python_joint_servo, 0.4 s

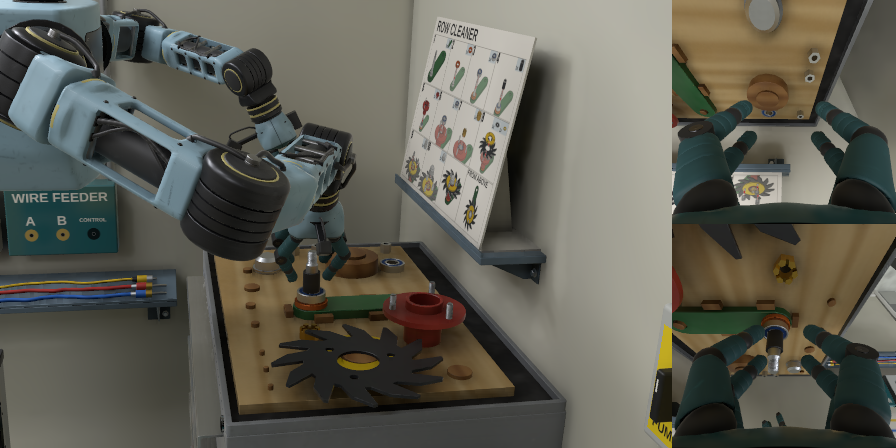R joints 63 38 -78 108 78 -67 -115, 423 -19 121, 0 43 -90, -100 -1 0, 38, tips 19 -27 131, 19 27 131, -19 27 131, -19 -27 131. L joints 79 79 -90 132 60 -69 -31, 450 272 177, 43 0 -90, 0 100 0, 62, tips 18 39 131, 19 -39 131, -19 -38 131, -19 39 131. Torso joints 901. Base. Camera 217 -1198 563, 19 93 -30, 98 -19 4
right.servo_j([1.093, 0.669, -1.369, 1.887, 1.364, -1.177, -2.008])
right.gripper.move(0.038)
right.move_thumb(0.019, -0.027, 0.131)
right.move_index(0.019, 0.027, 0.131)
right.move_middle(-0.019, 0.027, 0.131)
right.move_ring(-0.019, -0.027, 0.131)
left.servo_j([1.380, 1.372, -1.562, 2.302, 1.043, -1.208, -0.545])
left.gripper.move(0.062)
left.move_thumb(0.018, 0.039, 0.131)
left.move_index(0.019, -0.039, 0.131)
left.move_middle(-0.019, -0.038, 0.131)
left.move_ring(-0.019, 0.039, 0.131)
torso.move(0.901)
base.move(0.000, 0.000, 0.000)

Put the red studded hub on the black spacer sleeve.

right.servo_j([1.077, 0.658, -1.410, 1.772, 1.468, -1.238, -2.460])
right.move_middle(-0.019, 0.026, 0.131)
left.servo_j([1.381, 1.372, -1.562, 2.303, 1.042, -1.209, -0.544])
left.move_middle(-0.019, -0.039, 0.131)
